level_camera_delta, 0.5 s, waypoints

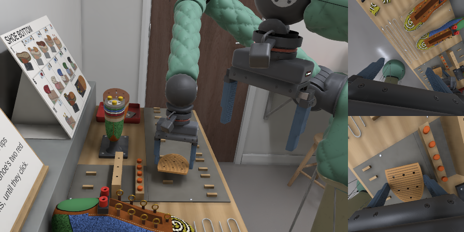R 45 470 763, 0 99 -10, -99 2 13, 88. L 157 207 461, 0 100 0, -74 0 68, 110. Camera 524, 4 40 92, 100 -10 0

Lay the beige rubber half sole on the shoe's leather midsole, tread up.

R491423593504490500490 L501499501500500500500
